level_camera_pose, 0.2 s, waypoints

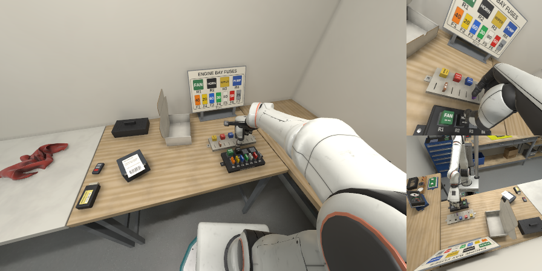R 188 532 518, 0 100 0, 7 0 100, 22, tips 22 36 176, 22 98 178, 9 61 101, -14 57 91, -30 55 81. Base. Camera 641, 0 69 72, 100 0 0
R547633380500600500507500600022t500500500i500500500m500500500r500500500l500500500 B500500500

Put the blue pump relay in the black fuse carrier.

R547633383501600500522500598021t500500501i500499500m500500503r500500503l500500503
